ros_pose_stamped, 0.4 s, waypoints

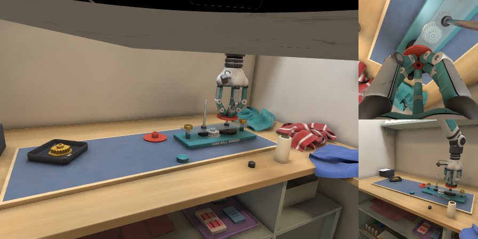R 722 -54 110, 0 0 -100, 100 9 0, 17, tips 0 -17 147, 17 -5 147, 10 13 146, -10 13 147, -15 -5 147. Camera -28 181 289, 96 -8 -27, -7 -100 5
pose: {position: {x: 0.7222, y: -0.0538, z: 0.1098}, orientation: {x: 0.673, y: 0.739, z: 0.000, w: 0.000}}
gripper: {position: 0.0169}
thumb: {thumb_x: 0.0000, thumb_y: -0.0165, thumb_z: 0.1471}
index: {index_x: 0.0170, index_y: -0.0055, index_z: 0.1469}
middle: {middle_x: 0.0099, middle_y: 0.0135, middle_z: 0.1464}
ring: {ring_x: -0.0096, ring_y: 0.0129, ring_z: 0.1467}
little: {little_x: -0.0155, little_y: -0.0046, little_z: 0.1470}

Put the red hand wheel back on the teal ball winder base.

pose: {position: {x: 0.7221, y: -0.0530, z: 0.1032}, orientation: {x: 0.673, y: 0.739, z: 0.000, w: 0.000}}
gripper: {position: 0.0022}
thumb: {thumb_x: 0.0000, thumb_y: -0.0044, thumb_z: 0.1408}
index: {index_x: 0.0001, index_y: -0.0014, index_z: 0.1370}
middle: {middle_x: 0.0003, middle_y: 0.0013, middle_z: 0.1375}
ring: {ring_x: 0.0010, ring_y: 0.0008, ring_z: 0.1377}
little: {little_x: 0.0015, little_y: -0.0023, little_z: 0.1370}
